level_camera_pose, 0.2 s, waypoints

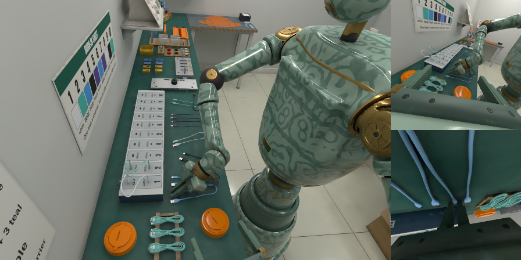R -15 701 435, -65 73 -21, 32 1 -95, 9. L 96 490 199, -36 21 91, 93 1 37, 110. Base. Camera 717, 6 66 75, 100 -9 0
R496675359435573479532501405009 L524623300464521591593501537110 B500500500

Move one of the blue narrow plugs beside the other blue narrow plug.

R496672360435573480530500405000
